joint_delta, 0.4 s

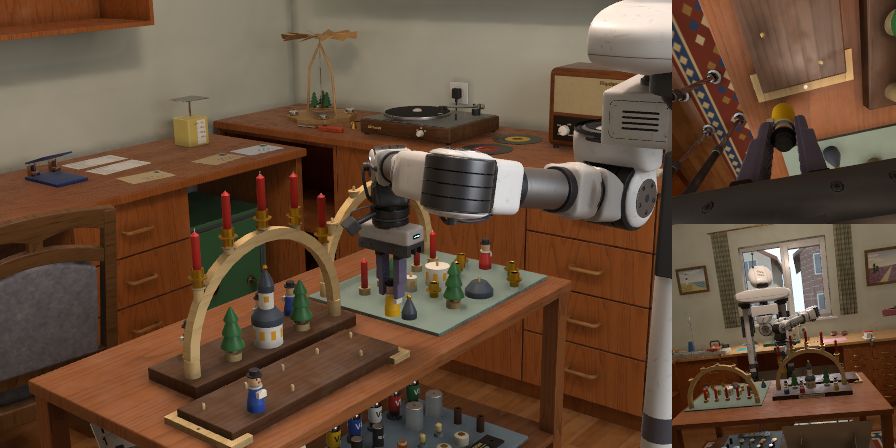R joints -75 103 92 130 81 81 49, 603 66 117, -1 0 -100, 98 -20 -1, 23. Torso joints 635. Base. Camera -143 1484 706, 50 -82 -28, -86 -51 -3

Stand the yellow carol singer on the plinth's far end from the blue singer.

R421490513442509507616477 B500500500
